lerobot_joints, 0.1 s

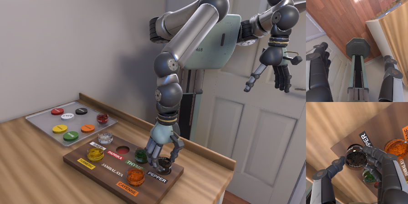R joints 111 -17 134 94 51 17 -88, 560 -340 62, 1 0 -100, 23 -97 0, 48, tips 0 -35 145, 23 22 147, 0 31 146, -23 20 147. L joints 126 19 -108 105 -75 31 -95, 481 57 275, 0 0 -100, 0 -100 0, 126, tips 0 76 145, 23 -74 147, 0 -74 147, -23 -74 147. Torso joints 794. Base. Camera 1079 -522 502, -89 23 -39, 23 97 5
{"right_j1.pos": 110.8, "right_j2.pos": -16.9, "right_j3.pos": 134.1, "right_j4.pos": 93.6, "right_j5.pos": 51.0, "right_j6.pos": 17.1, "right_j7.pos": -88.5, "right_grip.pos": 38, "right_thumb_x.pos": 0.0, "right_thumb_y.pos": -34.8, "right_thumb_z.pos": 144.7, "right_index_x.pos": 23.0, "right_index_y.pos": 21.7, "right_index_z.pos": 146.7, "right_middle_x.pos": 0.0, "right_middle_y.pos": 30.8, "right_middle_z.pos": 146.3, "right_ring_x.pos": -23.0, "right_ring_y.pos": 20.2, "right_ring_z.pos": 146.5, "left_j1.pos": 126.4, "left_j2.pos": 18.6, "left_j3.pos": -108.5, "left_j4.pos": 105.3, "left_j5.pos": -75.0, "left_j6.pos": 31.3, "left_j7.pos": -94.8, "left_grip.pos": 100, "left_thumb_x.pos": 0.0, "left_thumb_y.pos": 75.8, "left_thumb_z.pos": 144.9, "left_index_x.pos": 23.0, "left_index_y.pos": -74.1, "left_index_z.pos": 146.5, "left_middle_x.pos": 0.0, "left_middle_y.pos": -74.1, "left_middle_z.pos": 146.5, "left_ring_x.pos": -23.0, "left_ring_y.pos": -74.1, "left_ring_z.pos": 146.5, "t1.pos": 794.5, "forward.pos": 0.0, "left.pos": 0.0, "turn_left.pos": 0.0}

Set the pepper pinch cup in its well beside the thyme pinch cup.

{"right_j1.pos": 109.8, "right_j2.pos": -16.8, "right_j3.pos": 134.3, "right_j4.pos": 93.2, "right_j5.pos": 50.6, "right_j6.pos": 16.3, "right_j7.pos": -88.3, "right_grip.pos": 26, "right_thumb_x.pos": 0.0, "right_thumb_y.pos": -24.0, "right_thumb_z.pos": 142.2, "right_index_x.pos": 23.0, "right_index_y.pos": 16.9, "right_index_z.pos": 145.1, "right_middle_x.pos": 0.0, "right_middle_y.pos": 25.0, "right_middle_z.pos": 145.3, "right_ring_x.pos": -23.0, "right_ring_y.pos": 14.8, "right_ring_z.pos": 144.4, "left_j1.pos": 126.3, "left_j2.pos": 18.6, "left_j3.pos": -108.5, "left_j4.pos": 105.2, "left_j5.pos": -75.0, "left_j6.pos": 31.3, "left_j7.pos": -94.9, "left_grip.pos": 100, "left_thumb_x.pos": 0.0, "left_thumb_y.pos": 75.8, "left_thumb_z.pos": 144.9, "left_index_x.pos": 23.0, "left_index_y.pos": -74.1, "left_index_z.pos": 146.5, "left_middle_x.pos": 0.0, "left_middle_y.pos": -74.1, "left_middle_z.pos": 146.5, "left_ring_x.pos": -23.0, "left_ring_y.pos": -74.1, "left_ring_z.pos": 146.5, "t1.pos": 794.3, "forward.pos": 0.0, "left.pos": 0.1, "turn_left.pos": 0.0}
